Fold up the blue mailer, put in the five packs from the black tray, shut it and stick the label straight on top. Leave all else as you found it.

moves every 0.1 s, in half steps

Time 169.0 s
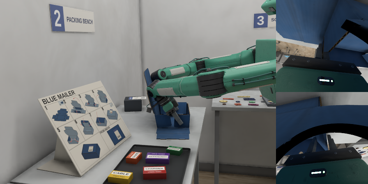C511 R553604643548587491514503599034e598550707 L549607586556583495510499600002e566545510

R510530514506500496490
R510524514506500498490
R510522512506500498490
R510518512506500498490
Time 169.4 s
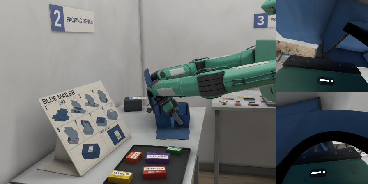C511 R553604643549587491514502599029e598551707 L549607585556583495510499600002e566545510

R510516512506500498490
hold
R508514510504500498500
R508514510
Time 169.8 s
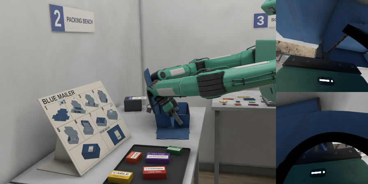C511 R553605643549587492514502599027e598551707 L549607586556583495510499600002e566545510

R508514510504500498490
hold
R508514508504500498490
R508514508504500498521
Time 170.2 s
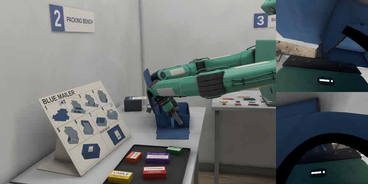C511 R553605644549587492514502599023e598551707 L549607586556582495510499600002e566545510

R508518506
R504520506
R500514504
R500512504502500500460
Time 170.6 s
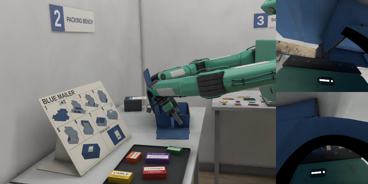C511 R554607644550587493514501599046e598552707 L549607586556582495510499599002e566545510

R502508504502500500460
R502500506502500500461
R502496506
R502492504
